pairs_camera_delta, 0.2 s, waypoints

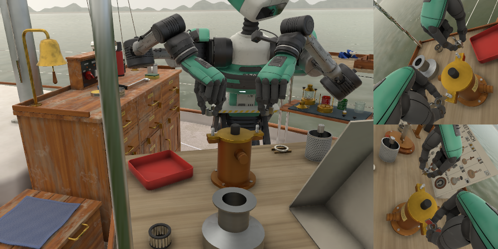R 59 -36 778, 1 94 35, 89 15 -43, 5, tips 15 32 124, 16 60 125, 6 45 63, -10 43 56, -22 41 51. L 200 -39 785, 1 94 34, 65 -26 71, 6, tips 15 -31 124, 16 -60 126, 7 -44 67, -10 -42 60, -22 -40 54. Base. Camera 1309, -1 -94 -35

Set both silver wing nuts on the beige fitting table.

R: position x=-12 y=+0 z=+44 rotation rx=+0.2 ry=+5.5 rz=+2.0 grip=-5 thumb thumb_x=+1 thumb_y=+10 thumb_z=-3 index index_x=+2 index_y=-10 index_z=-3 middle middle_x=+0 middle_y=-1 middle_z=+0 ring ring_x=+0 ring_y=+0 ring_z=+0 little little_x=+0 little_y=+0 little_z=+0 | L: position x=+38 y=+8 z=+23 rotation rx=+0.1 ry=+0.9 rz=+0.4 grip=-6 thumb thumb_x=+0 thumb_y=-5 thumb_z=-1 index index_x=+1 index_y=+6 index_z=-2 middle middle_x=+0 middle_y=+0 middle_z=+0 ring ring_x=+0 ring_y=+0 ring_z=+0 little little_x=+0 little_y=+0 little_z=+0 | base forward=+0 left=+0 turn_left=+0.0
